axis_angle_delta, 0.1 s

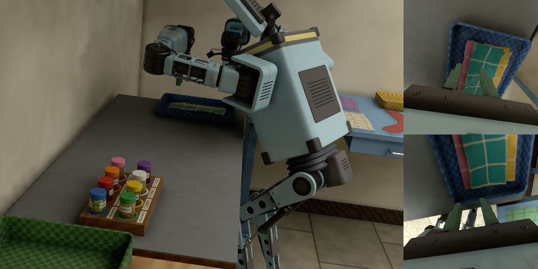R 307 10 152, -1 0 -100, 53 -85 0, 39. L 482 115 152, 1 1 -100, 52 -86 0, 38. Base. Camera -838 1791 720, 54 -77 -35, -79 -60 11

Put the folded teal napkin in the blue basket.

right position: -0.2 -0.2 1.3; rotation: -0.06 0.95 -0.29 0.1
left position: -0.1 -0.2 1.3
base: 0.0 0.0 0.0
